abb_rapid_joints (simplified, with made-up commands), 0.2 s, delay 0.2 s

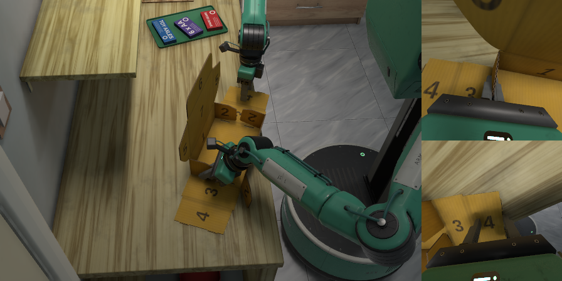R joints 85 37 -110 115 -105 66 -75, 480 -115 16, 4 9 -100, -38 -92 -10, 51. L joints 66 51 -90 107 37 -47 54, 641 201 18, 60 -23 -76, -36 -93 0, 2. Torso joints 602. Base. Camera 686 909 1048, -5 -63 -78, -100 8 0
T_ROB_R: MoveAbsJ [85.2,36.6,-110.1,114.9,-105.3,65.7,-75.4], v10, fine, tool0;
T_ROB_R: g_MoveTo 50.7;
T_ROB_L: MoveAbsJ [65.6,50.6,-90.5,106.7,36.9,-47.3,53.6], v10, fine, tool0;
T_ROB_L: g_MoveTo 2.1;
Set_torso [602.1];
Set_base [0.0,0.0,0.0];

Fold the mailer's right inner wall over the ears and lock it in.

T_ROB_R: MoveAbsJ [88.2,34.7,-106.9,114.6,-100.8,68.6,-75.3], v150, fine, tool0;
T_ROB_R: g_MoveTo 50.3;
T_ROB_L: MoveAbsJ [64.1,49.8,-90.9,105.0,35.5,-46.3,54.5], v80, fine, tool0;
T_ROB_L: g_MoveTo 0.3;
Set_torso [600.4];
Set_base [0.1,0.1,0.0];
